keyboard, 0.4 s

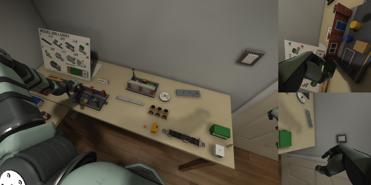R 521 457 182, 47 88 5, -8 -1 100, 15, tips 13 20 105, 13 59 105, 5 36 63, -9 34 55. L -416 636 479, -43 88 19, -40 0 -91, 11, tips 13 -24 104, 13 -56 105, 6 -38 53, -8 -36 47. Base. Head 21 55. Camera 1568, 0 82 58, 100 0 0

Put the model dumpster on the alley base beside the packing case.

R> x1 L> d34 f23 s9 q2 x11
